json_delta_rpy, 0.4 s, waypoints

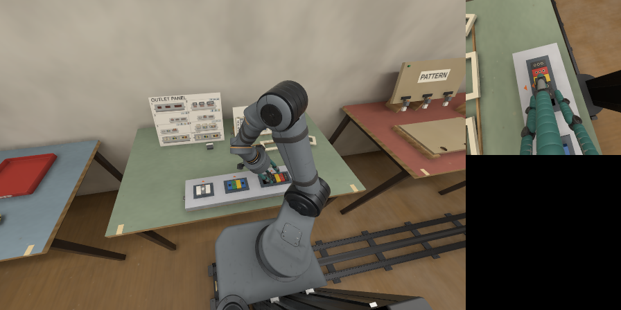R 381 -103 100, 0 -56 -83, -87 -41 28, 52. Base. Camera 15 156 761, 62 -11 -78, -17 -99 0

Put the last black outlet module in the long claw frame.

{"arm": {"position": {"x": 0.1, "y": 0.5, "z": -2.8}, "rotation": {"roll": 1.6, "pitch": 0.2, "yaw": 0.0}, "grip": 0.36}, "base": {"forward": 0.0, "left": -0.2, "turn_left": 0.0}}
